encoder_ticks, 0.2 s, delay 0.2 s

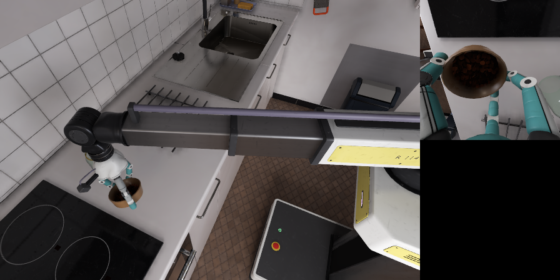R joints -21 169 218 7 -96 52, 785 321 1003, -15 8 -99, 85 -50 -17, 77, tips 0 -84 142, 18 21 149, -17 21 149. Torso joints 766. Camera 403 500 1641, 27 -56 -78, -91 -42 -1
1805,169,218,2133,955,2640,77,0,-84,142,18,21,149,-17,21,149,766

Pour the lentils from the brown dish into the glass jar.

1854,193,242,2246,922,2769,62,0,-67,147,13,7,145,-12,7,146,764
